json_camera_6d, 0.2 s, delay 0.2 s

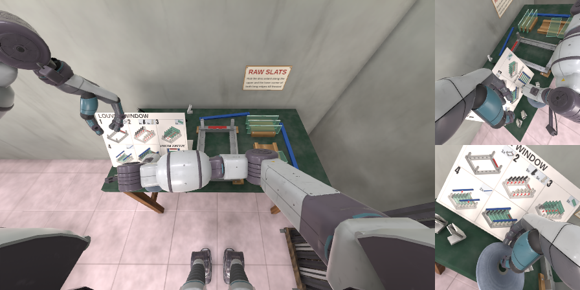R -299 135 721, -1 58 81, 1 -81 58, 30, tips 21 35 153, 33 84 154, 9 88 155. L -371 -58 487, -20 83 53, -43 41 -80, 26, tips 21 -35 153, 33 -81 155, 9 -81 154. Base. Head 0 54. Camera 728, 0 -58 -81
{"right": {"position": [-0.299, 0.135, 0.721], "rotation": [-1.000, -0.009, 0.000, 0.007, -0.815, 0.580], "gripper": 0.030, "thumb": [0.021, 0.035, 0.153], "index": [0.033, 0.084, 0.154], "middle": [0.009, 0.088, 0.155]}, "left": {"position": [-0.371, -0.058, 0.487], "rotation": [0.878, 0.391, -0.278, -0.435, 0.405, -0.804], "gripper": 0.026, "thumb": [0.021, -0.035, 0.153], "index": [0.033, -0.081, 0.155], "middle": [0.009, -0.081, 0.154]}, "base": [0.000, 0.000, 0.000], "head": [0.002, 0.951]}

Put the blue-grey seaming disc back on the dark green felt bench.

{"right": {"position": [-0.299, 0.086, 0.649], "rotation": [-1.000, -0.006, 0.003, 0.007, -0.813, 0.582], "gripper": 0.015, "thumb": [0.024, 0.059, 0.146], "index": [0.032, 0.076, 0.152], "middle": [0.008, 0.075, 0.150]}, "left": {"position": [-0.370, -0.058, 0.487], "rotation": [0.878, 0.391, -0.278, -0.435, 0.404, -0.805], "gripper": 0.025, "thumb": [0.021, -0.035, 0.153], "index": [0.033, -0.081, 0.155], "middle": [0.009, -0.081, 0.154]}, "base": [0.000, 0.000, 0.000], "head": [0.002, 0.951]}
